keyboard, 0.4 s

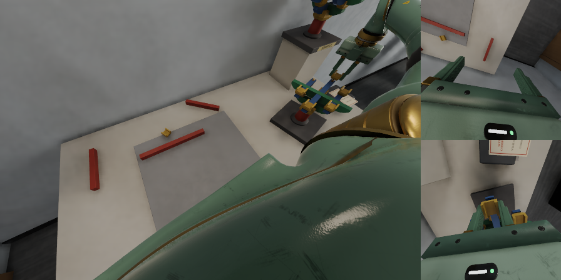R 532 359 538, 0 100 -2, 68 -1 -73, 31. L -437 134 129, 0 100 0, -82 0 -57, 110. Base. Head -34 59. Camera 574, 0 85 52, 100 0 0

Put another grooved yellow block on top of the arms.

R> a2 f10 s2 x31
